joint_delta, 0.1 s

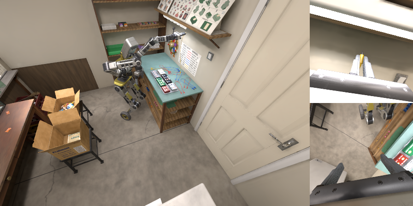R joints -16 134 38 99 -45 96 -147, 370 -283 1109, 0 0 -100, 0 100 0, 110. L joints 141 31 -121 60 -143 69 72, 619 417 1401, 69 72 13, 72 -69 1, 11. Torso joints 315. Base. Camera 919 -1181 1882, -26 63 -73, 92 40 2

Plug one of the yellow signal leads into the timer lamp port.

L500500500500500500500490 B500500500
